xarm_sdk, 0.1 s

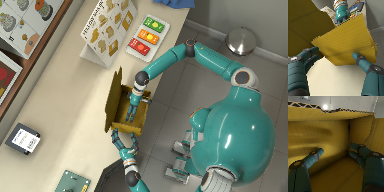R 470 27 862, -2 60 -80, -15 79 59, 67, tips 0 -41 145, 12 43 147, -12 43 147. L 456 146 922, 53 -81 -27, -76 -31 -57, 85, tips 0 51 145, 12 -51 147, -12 -51 147. Base. Camera 362 452 2390, 5 -34 -94, -92 -38 9
right.set_servo_cartesian([470.0, 26.9, 862.2, 143.5, 4.1, -172.3])
right.set_gripper_position(449)
right.move_thumb(0.0, -40.7, 145.1)
right.move_index(11.5, 43.2, 146.6)
right.move_middle(-11.5, 42.9, 146.6)
left.set_servo_cartesian([456.4, 146.1, 922.0, -115.2, -50.7, -126.8])
left.set_gripper_position(575)
left.move_thumb(0.0, 51.3, 145.2)
left.move_index(11.5, -51.2, 146.8)
left.move_middle(-11.5, -51.0, 146.7)
base.move(0.0, 0.0, 0.0)

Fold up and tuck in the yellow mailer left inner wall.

right.set_servo_cartesian([469.8, 22.4, 847.3, 143.3, 3.6, -172.4])
right.set_gripper_position(640)
right.move_thumb(0.0, -68.8, 142.1)
right.move_index(11.5, 42.8, 146.6)
right.move_middle(-11.5, 42.4, 146.6)
left.set_servo_cartesian([457.7, 144.2, 921.4, -115.2, -50.9, -126.6])
left.set_gripper_position(601)
left.move_thumb(0.0, 54.8, 145.3)
left.move_index(11.5, -51.6, 146.8)
left.move_middle(-11.5, -51.4, 146.9)
base.move(0.0, -0.1, 0.0)
